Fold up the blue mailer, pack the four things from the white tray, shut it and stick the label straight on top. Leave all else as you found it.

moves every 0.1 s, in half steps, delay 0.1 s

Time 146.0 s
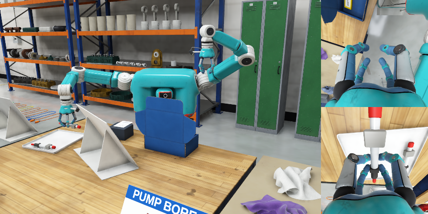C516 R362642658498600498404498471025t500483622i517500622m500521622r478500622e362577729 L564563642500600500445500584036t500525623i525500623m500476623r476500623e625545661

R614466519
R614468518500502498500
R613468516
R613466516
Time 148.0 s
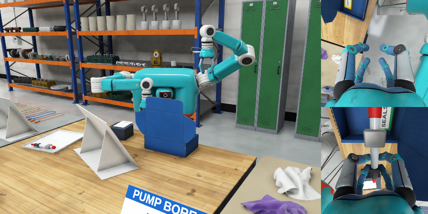C516 R481634639496600496403495476025t500483622i517500622m500521622r479500622e410583659 L564563642500600500445500584036t500525623i525500623m500476623r476500623e625545661

R605514452498500498500m499485493
R602512450496502499500m499485493
R595510454m499485493
R558504472m499485493
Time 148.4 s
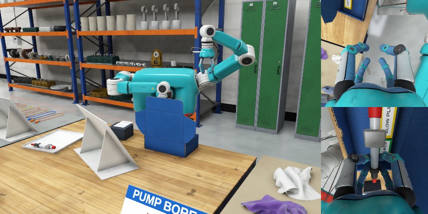C516 R504638628496600495403495477025t500483622i517500622m500521622r479500622e435585654 L564563642500600500445500584036t500525623i525500623m500476623r476500623e625545661

R519498492m499485493
Rm499485493
Rm499485493
R500496500m499485493
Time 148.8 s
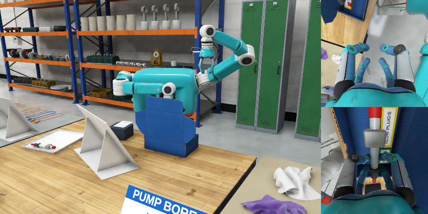C516 R509638626496600494403495477025t500483622i517500622m500521622r479500622e443586654 L564563642500600500445500584036t500525623i525500623m500476623r476500623e625545661

Rm499485493
R501510504m499485493r515499493
R504536509m499485493
R506558511m499485493e506528499
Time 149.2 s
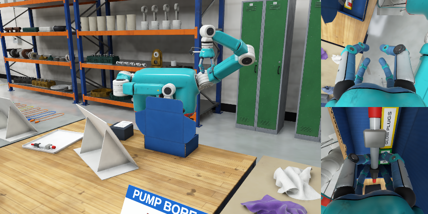C516 R509641626496600494403495477025t500483622i517500622m500521622r479500622e443587654 L564563642500600500445500584036t500525623i525500623m500476623r476500623e625545661

R504564507m499485493
R501562504m499485493
R500562502m498485493
R500552502i486499493m498485493r515499493
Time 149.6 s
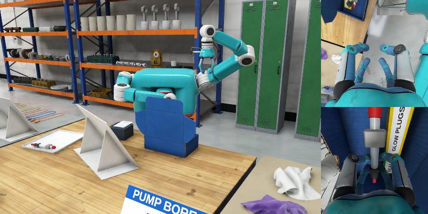C516 R510656627496600494403495477025t500483622i517500622m500521622r479500622e444594654 L564563642500600500445500584036t500525623i525500623m500476623r476500623e625545661

R500530502i486499493m498485493r515499493
R500516502i486499493m498485493r515499493
R500512502i486499493m498485493r515499493
R500510502t500505498i493500497m499492497r508500497
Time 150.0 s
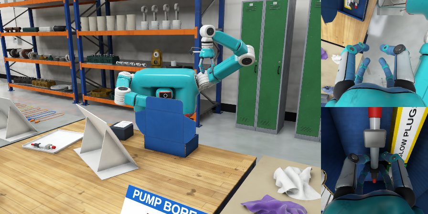C516 R510663627496600494403495477025t500483622i517500622m500521622r479500622e444599654 L564563642500600500445500584036t500525623i525500623m500476623r476500623e625545661

R500504502t500499500i499500500m500499500r501500500
Rt500499500i501500500m500501500r499500500
Rt500498500i502500500m500503500r498500500
Rt500497499i503500499m500503499r497500499
